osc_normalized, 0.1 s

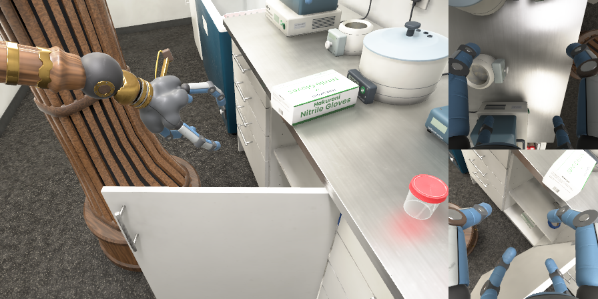R 569 -113 979, 19 67 -72, 83 -50 -25, 150, tips 0 -87 179, 71 0 179, 0 83 180, -34 0 176. L 652 468 1152, 0 0 -100, 0 -100 0, 195, tips 0 110 179, 110 0 179, 0 -110 179, -110 0 179. Camera 994 -586 1422, -46 60 -65, 83 55 -8

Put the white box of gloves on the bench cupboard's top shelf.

[0.000, 0.000, 0.000, 0.000, 0.000, 0.000, -0.68, 0.000, 0.000, 0.000, 0.000, 0.000, 0.000, 0.000, 0.018, 0.005, 0.031, 0.000, -0.012, 0.000, 0.000, 0.000, 0.000, 0.000, 0.000, -1.00, 0.000, 0.000, 0.000, 0.000, 0.000, 0.000, 0.000, 0.000, 0.000, 0.000, 0.000, 0.000]
